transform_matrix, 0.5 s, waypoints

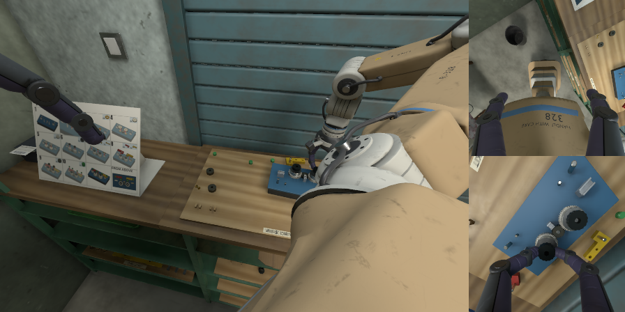R 109 -612 92, 0 0 -100, 85 -52 0, 20, tips 0 -19 145, 0 18 146. L 280 -46 437, 0 0 -100, 0 -100 0, 126, tips 0 75 146, 0 -74 147. Base. Head -54 40. Camera 67 -73 543, 44 -62 -65, -81 -58 0
right matrix: 0.520 0.854 -0.001 0.109 0.854 -0.520 -0.001 -0.612 -0.002 0.000 -1.000 0.092; gripper: 0.020; thumb: 0.000 -0.019 0.145; index: 0.000 0.018 0.146
left matrix: 1.000 0.000 -0.002 0.280 0.000 -1.000 0.002 -0.046 -0.002 -0.002 -1.000 0.437; gripper: 0.126; thumb: 0.000 0.075 0.146; index: 0.000 -0.074 0.147
base: 0.000 0.000 0.000
head: -0.948 0.700

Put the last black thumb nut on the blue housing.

right matrix: 0.844 0.536 0.003 0.108 0.536 -0.844 0.002 -0.612 0.003 0.000 -1.000 0.091; gripper: 0.006; thumb: 0.000 -0.014 0.144; index: 0.000 0.011 0.144
left matrix: 1.000 0.000 -0.002 0.280 0.000 -1.000 0.001 -0.046 -0.002 -0.001 -1.000 0.437
head: -0.947 0.700
